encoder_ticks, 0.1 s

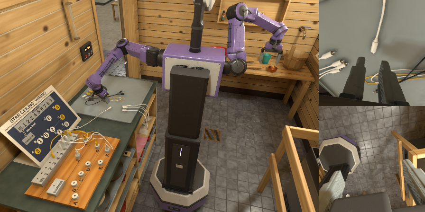R joints 156 -15 -54 116 52 -77 -43, 349 -472 361, 0 0 -100, 0 -100 0, 94. L joints 86 55 -65 109 -118 110 -45, -17 574 96, 32 -13 -94, 40 92 1, 23. Torso joints 837. Base. Camera -1125 -88 1023, 76 19 -62, 25 -97 1
3827,1878,1429,3366,2644,1176,1556,94,3030,2674,1309,3293,702,3294,1532,23,837,0,0,2048

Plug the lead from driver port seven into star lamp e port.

3827,1879,1429,3366,2644,1177,1556,94,3023,2673,1335,3280,711,3279,1558,23,837,0,0,2048
